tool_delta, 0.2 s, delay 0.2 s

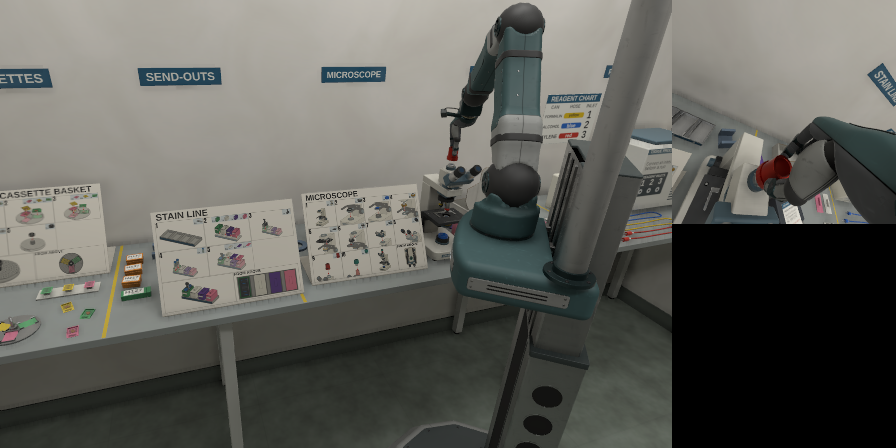R 417 405 1457, 0 100 0, 8 0 100, 17, tips 16 24 124, 15 66 125, 7 45 63. Base. Camera 796, 1 43 90, 100 -3 0

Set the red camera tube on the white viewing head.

R499500503500500500485t502515496i503485495 B500500500
